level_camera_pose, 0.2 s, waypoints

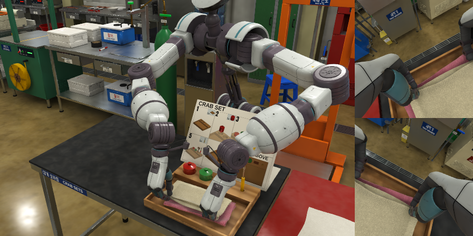R -45 827 998, 28 93 23, -51 35 -78, 0, tips 22 47 152, 25 68 154, 9 55 78. L 118 825 895, 9 94 34, 51 -34 79, 0, tips 22 -47 152, 25 -69 153, 9 -56 78. Base. Camera 1695, 0 45 90, 100 1 0
R489707500528593523449535422000t500500500i500500500m500500500 L530706474509594534551466579000t500500500i500500500m500500500 B500500500

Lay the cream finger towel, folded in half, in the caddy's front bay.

Rt500496500i499505500m500498506 Lt500505501i499496501m500502508
